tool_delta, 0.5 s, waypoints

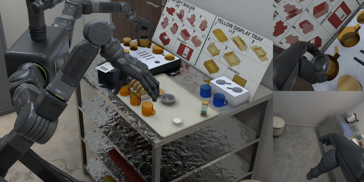R -1 621 977, 0 100 -1, 99 0 -13, 96, tips 15 -12 123, 21 106 124, 4 106 125, -13 107 122, -28 104 102. L 49 945 2104, 7 100 4, -96 8 -27, 62, tips 15 -8 124, 23 -85 125, 6 -85 126, -10 -41 61, -22 -40 55. Base. Camera 1036, 0 53 85, 100 0 0

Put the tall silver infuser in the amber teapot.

R500500500 L500500499500500500515t500510500i500490500m500490500r500500502l500500502 B500500500
